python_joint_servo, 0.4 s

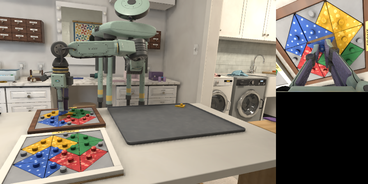R joints 19 107 99 79 71 85 19, 535 -509 62, 0 0 -100, -91 42 0, 13. Torso joints 605. Base. Camera 1373 -589 293, -86 47 -19, 47 88 4
arm.servo_j([0.338, 1.875, 1.721, 1.375, 1.240, 1.488, 0.331])
arm.gripper.move(0.013)
torso.move(0.605)
base.move(0.000, 0.000, 0.000)

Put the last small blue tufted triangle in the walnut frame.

arm.servo_j([0.336, 1.854, 1.740, 1.388, 1.259, 1.461, 0.310])
arm.gripper.move(0.000)
